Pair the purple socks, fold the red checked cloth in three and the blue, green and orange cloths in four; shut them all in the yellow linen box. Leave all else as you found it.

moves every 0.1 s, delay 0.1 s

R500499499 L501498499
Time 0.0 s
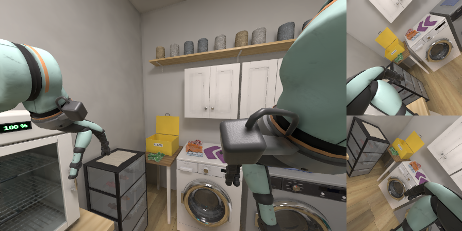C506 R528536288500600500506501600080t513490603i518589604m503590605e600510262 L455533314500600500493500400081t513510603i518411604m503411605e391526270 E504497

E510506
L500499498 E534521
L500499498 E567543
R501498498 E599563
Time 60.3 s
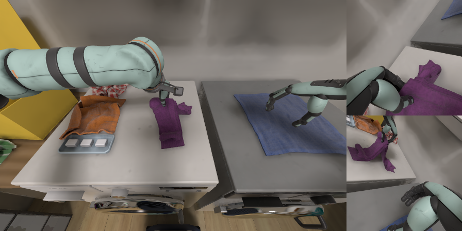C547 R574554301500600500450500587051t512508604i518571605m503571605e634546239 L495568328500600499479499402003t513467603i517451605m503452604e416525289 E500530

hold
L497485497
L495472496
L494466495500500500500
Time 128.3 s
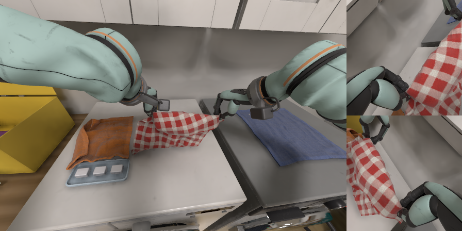C539 R540555316496600508456490589000t511538602i518545605m504545604e617545276 L488555316501600509484509402000t511458601i519454605m505457603e417494259 E492522

R502514488495498497500e503505497 L503514490495501501500t506478486
R502515487496499498500e503505496 L502515490495501501500
R502516487495499498500 L502516490495501501500
R501516487495498497500 L502517490495502501500
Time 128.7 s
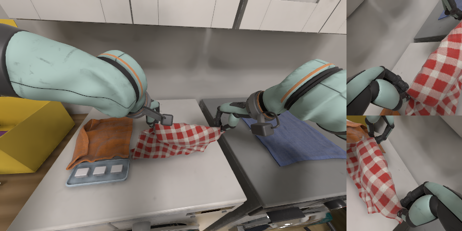C539 R542562310499600502454498589000t511539602i518545605m504545604e619547274 L490562312500600501482501402000t511458601i519454605m505457603e419495261 E492522

R501516488495498497500 L501517490494502501500
R501517487495498497500 L501517490494502501500
R501516487495498497500 L501516490495502501500
R501516487495498497500 L502516490495502501500
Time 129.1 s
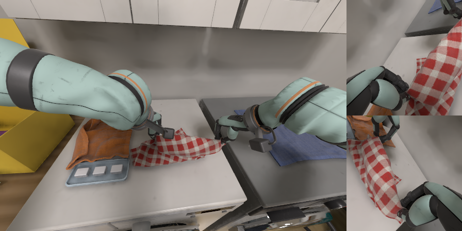C539 R542570305504600494451507587000t511539602i518545605m504545604e621548272 L491570308498600493479493402000t511458601i519454605m505457603e420498263 E492522

R501516487495498497500m500491496 L502516490494501501500
R501515489495499497500 L501516491494501501500
R501514490495499497500 L501514492495500501500
R500514490495498497500e499509502 L501514492495500501500
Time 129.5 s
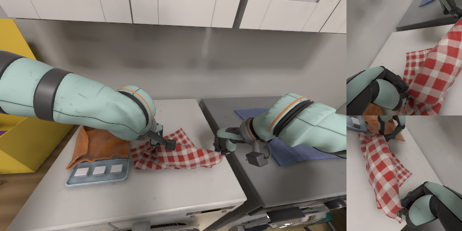C539 R543578300508599487450516585000t511539602i518545605m504545604e622550271 L492578304496599485478484404000t511458601i519454605m505457603e422500267 E492522

R500514490495498497500e498511503 L501514492495500501500
R501513490495499497500 L501513493495500501500
R501512491496499498500 L501512493495500501500
R500507494498499499500m500490495 L500507495
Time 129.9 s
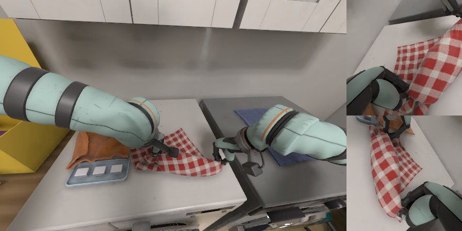C539 R544584296512597479449524583000t511539601i518545605m504545604e622553271 L492584301494597477478476405000t511458601i519454605m505457603e424503269 E492522

Rt506525486i498479489
R499498499
hold
Rt506525485i498478488
Rm499489494
hold
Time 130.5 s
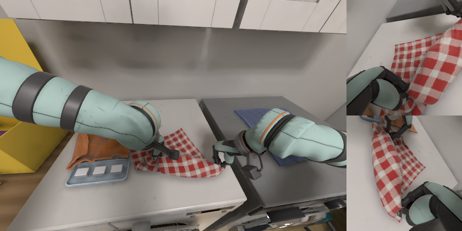C539 R544586295513597478448525582000t511540602i518545605m505546605e622554271 L492586300494597475479475406000t511458601i519454605m505457603e425504270 E492522

R500498500
hold
hold
Ri498478488
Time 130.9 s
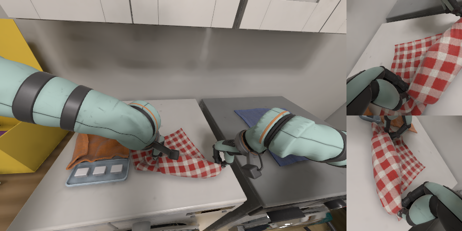C539 R544586295513597478448525582000t511540602i518544605m502545605e622553271 L492586300494597475479475406000t511458601i519454605m505457603e425504270 E492522

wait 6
Rt506525485
hold
hold
L504499492
L508499485
L509499482
L509498482
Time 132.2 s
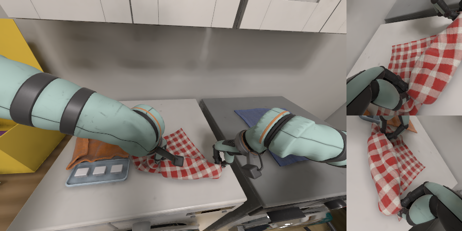C539 R544586295513597478448525582000t511540602i518544605m502545605e622553271 L495586296494597476479475406000t511458601i519454605m505457603e427503270 E492522

L509498483
L508499484t506478487
Rt505517491i498484492m502492496 L505499490t504485492i498515493m499504498
Rt503503499i499495498m501498499 Lt503499500i499506498m499499500
